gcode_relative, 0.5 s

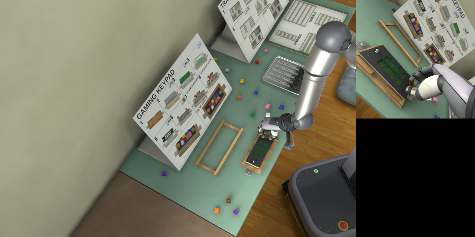R 408 -114 44, 0 0 -100, 69 -72 0, 11, tips 14 28 104, 20 53 105, 4 50 104, -8 37 47. Base. Camera 776 497 1312, -5 -53 -85, -96 25 -10

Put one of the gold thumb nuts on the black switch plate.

G91 G1 X0.0 Y0.0 Z0.0 A0.0 B0.0 C0.0 S19.2
M100 (thumb) -1.2 -11.8 2.2
M100 (index) 0.6 8.2 1.2
M100 (middle) 0.0 7.5 1.4
